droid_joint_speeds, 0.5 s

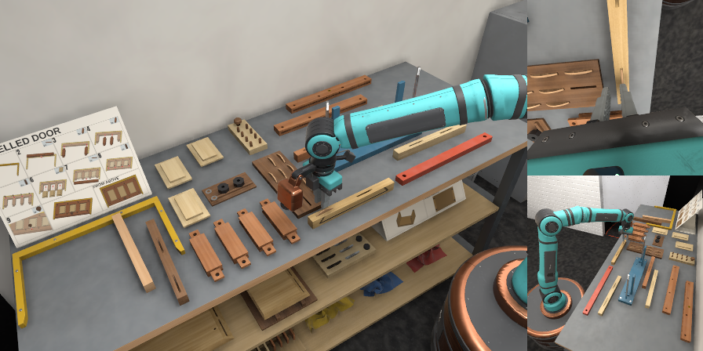R joints -62 12 96 0 72 -43, 390 624 67, 0 0 -100, -96 -27 0, 18. Base. Camera -362 1011 915, 72 -21 -66, -35 -93 -8

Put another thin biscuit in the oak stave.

[0.12, 0.13, -0.19, 0.01, 0.06, -1.37, 0.84, 0.000, 0.000, 0.000]
